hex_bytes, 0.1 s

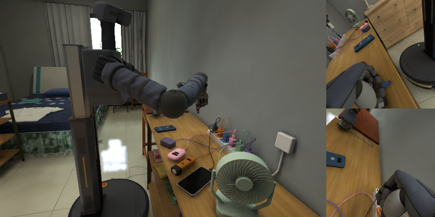R 211 268 888, 13 99 0, 21 -3 98, 0, tips 21 44 80, 17 48 124, 6 43 75, -10 40 66, -22 38 60. L -65 447 1281, -10 99 -5, -26 3 97, 5, tips 18 -33 106, 18 -61 108, 7 -44 74, -10 -40 66, -22 -39 60. Base. Camera 442, 1 28 96, 100 -3 0

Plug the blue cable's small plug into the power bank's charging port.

800800800800800800FFF800800800800800800800800800800800800800800800800800800800800800FCD7FF7F17F7802811800800800800800800800800800800800800800
